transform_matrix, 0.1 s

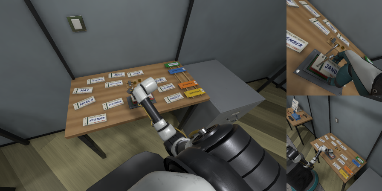R 494 -334 48, -1 -3 -100, 96 -29 0, 52, tips 15 12 124, 24 79 125, 7 79 125, -10 43 56, -22 42 51. Base. Head -34 49. Camera 69 -48 662, 52 -37 -77, -56 -83 1
matrix: 0.293 0.956 -0.011 0.494 0.955 -0.293 -0.033 -0.334 -0.034 -0.001 -0.999 0.048; gripper: 0.052; thumb: 0.015 0.012 0.124; index: 0.024 0.079 0.125; middle: 0.007 0.079 0.125; ring: -0.010 0.043 0.056; little: -0.022 0.042 0.051
base: 0.000 0.000 0.000
head: -0.598 0.849

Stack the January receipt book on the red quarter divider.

matrix: 0.293 0.956 -0.009 0.494 0.955 -0.294 -0.033 -0.334 -0.035 0.001 -0.999 0.034; gripper: 0.037; thumb: 0.015 0.018 0.124; index: 0.024 0.076 0.125; middle: 0.006 0.076 0.125; little: -0.022 0.042 0.050
head: -0.597 0.849
